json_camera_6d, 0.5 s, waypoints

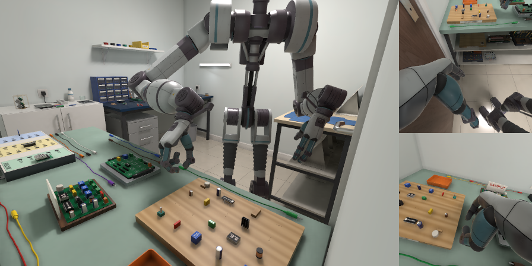R -59 123 653, 22 97 6, -73 20 -65, 8, tips 24 38 133, 26 78 136, 9 54 93. L 441 63 900, -24 70 67, 34 -59 74, 119, tips 21 14 152, 30 -130 154, 6 -130 154. Base. Camera 376, 2 -95 -31
{"right": {"position": [-0.059, 0.123, 0.653], "rotation": [0.647, -0.097, -0.756, -0.731, 0.204, -0.652], "gripper": 0.008, "thumb": [0.024, 0.038, 0.133], "index": [0.026, 0.078, 0.136], "middle": [0.009, 0.054, 0.093]}, "left": {"position": [0.441, 0.063, 0.900], "rotation": [-0.910, -0.403, 0.095, 0.337, -0.588, 0.736], "gripper": 0.119, "thumb": [0.021, 0.014, 0.152], "index": [0.030, -0.130, 0.154], "middle": [0.006, -0.130, 0.154]}, "base": [0.000, 0.000, 0.000]}

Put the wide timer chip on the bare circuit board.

{"right": {"position": [0.072, 0.163, 0.568], "rotation": [0.668, -0.107, -0.736, -0.708, 0.213, -0.674], "gripper": 0.007, "thumb": [0.024, 0.038, 0.133], "index": [0.026, 0.078, 0.136], "middle": [0.009, 0.054, 0.093]}, "left": {"position": [0.441, 0.063, 0.901], "rotation": [-0.910, -0.404, 0.094, 0.337, -0.587, 0.736], "gripper": 0.119, "thumb": [0.021, 0.013, 0.152], "index": [0.030, -0.130, 0.154], "middle": [0.006, -0.130, 0.154]}, "base": [0.000, 0.000, 0.000]}
